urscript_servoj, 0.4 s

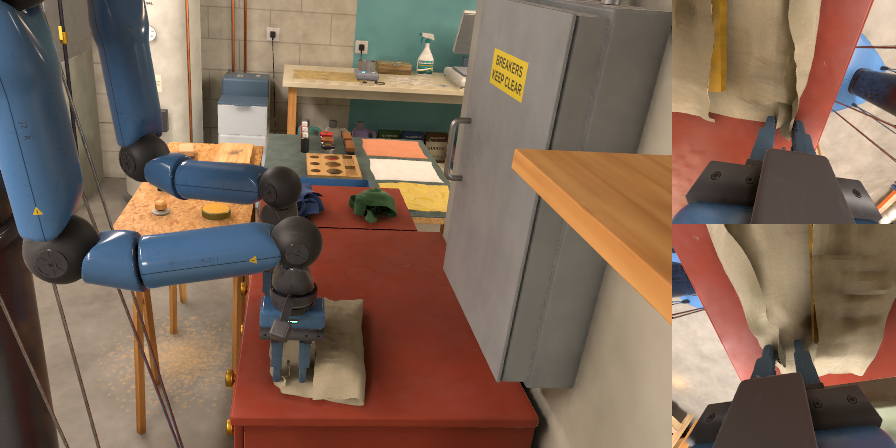R joints -3 -2 101 0 -99 -87, 420 -198 934, -1 0 -100, 100 0 -1, 29. L joints -31 1 97 0 -99 -59, 392 26 934, 0 0 -100, -100 1 0, 26. Torso joints 844. Base. Camera 417 -979 1530, 7 91 -40, 100 -5 6
servoj([-0.0523, -0.0388, 1.7670, 0.0012, -1.7360, -1.5189]) # right
rq_move(176) # right
servoj([-0.5480, 0.0243, 1.6972, -0.0048, -1.7221, -1.0313]) # left
rq_move(183) # left
set_torso([0.844])
set_base([0.000, 0.000, 0.0000])

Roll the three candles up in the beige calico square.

servoj([-0.0520, -0.0518, 1.7802, 0.0012, -1.7369, -1.5193]) # right
rq_move(224) # right
servoj([-0.5476, 0.0247, 1.6959, -0.0047, -1.7213, -1.0317]) # left
rq_move(218) # left
